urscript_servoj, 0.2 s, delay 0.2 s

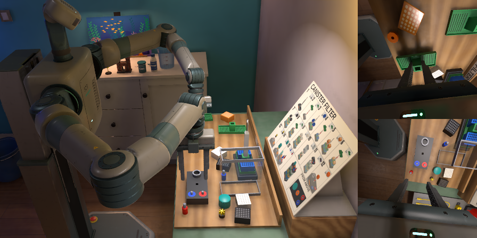R joints 98 55 -93 122 -85 91 -24, 505 -279 990, 0 -1 -100, 100 1 0, 63. L joints 91 49 -109 117 91 -51 -21, 528 145 868, 2 -41 -91, 100 5 0, 28. Torso joints 694. Base. Camera 513 -1119 1720, -5 85 -52, 100 2 -5
servoj([1.7059, 0.9668, -1.6211, 2.1303, -1.4756, 1.5868, -0.4231]) # right
rq_move(129) # right
servoj([1.5933, 0.8476, -1.9011, 2.0507, 1.5847, -0.8881, -0.3717]) # left
rq_move(200) # left
set_torso([0.694])
set_base([0.000, 0.000, 0.0000])

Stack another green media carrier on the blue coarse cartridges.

servoj([1.7033, 0.9709, -1.6187, 2.1292, -1.4734, 1.5809, -0.4281]) # right
servoj([1.6470, 0.6793, -1.8366, 2.2433, 1.2947, -0.9823, 0.4456]) # left
rq_move(204) # left
set_torso([0.695])
set_base([0.000, 0.000, 0.0003])
